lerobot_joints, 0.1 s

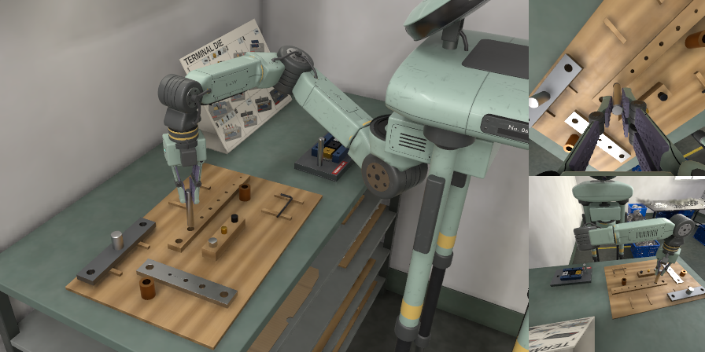R joints 22 111 -77 103 -66 97 126, 611 261 973, 0 1 -100, -65 -76 0, 14. Torso joints 605. Base. Camera -77 1091 1707, 43 -72 -54, -86 -51 1
{"j1.pos": 21.8, "j2.pos": 111.0, "j3.pos": -77.0, "j4.pos": 103.0, "j5.pos": -66.3, "j6.pos": 96.8, "j7.pos": 125.5, "grip.pos": 12, "t1.pos": 605.2, "forward.pos": 0.0, "left.pos": 0.0, "turn_left.pos": 0.0}

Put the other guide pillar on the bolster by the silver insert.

{"j1.pos": 26.8, "j2.pos": 111.8, "j3.pos": -72.5, "j4.pos": 105.0, "j5.pos": -63.8, "j6.pos": 99.6, "j7.pos": 124.4, "grip.pos": 5, "t1.pos": 605.5, "forward.pos": -0.2, "left.pos": 0.0, "turn_left.pos": 0.0}
